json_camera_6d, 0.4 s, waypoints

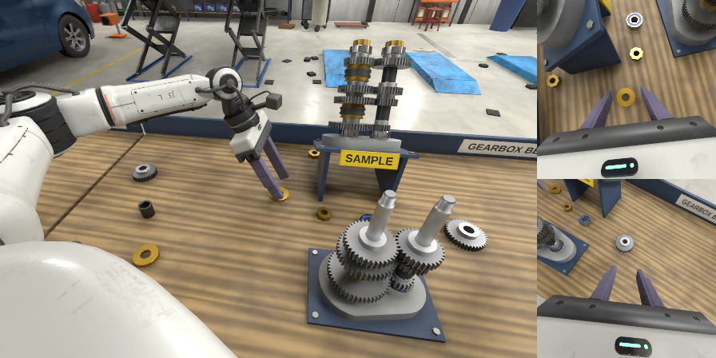R 471 107 354, -14 29 95, 97 -16 19, 47. L 28 12 624, 45 75 49, -22 62 -75, 66. Base. Head 40 40. Camera 455, 0 -76 -65
{"right": {"position": [0.471, 0.107, 0.354], "rotation": [-0.206, -0.945, 0.255, 0.969, -0.161, 0.187], "gripper": 0.047}, "left": {"position": [0.028, 0.012, 0.624], "rotation": [0.869, -0.229, -0.439, -0.215, 0.624, -0.751], "gripper": 0.066}, "base": [0.000, 0.000, 0.000], "head": [0.701, 0.701]}

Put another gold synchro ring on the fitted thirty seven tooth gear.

{"right": {"position": [0.471, 0.107, 0.354], "rotation": [-0.206, -0.945, 0.254, 0.969, -0.160, 0.188], "gripper": 0.047}, "left": {"position": [0.029, 0.011, 0.629], "rotation": [0.870, -0.225, -0.438, -0.212, 0.632, -0.745], "gripper": 0.066}, "base": [0.000, 0.000, 0.000], "head": [0.701, 0.701]}
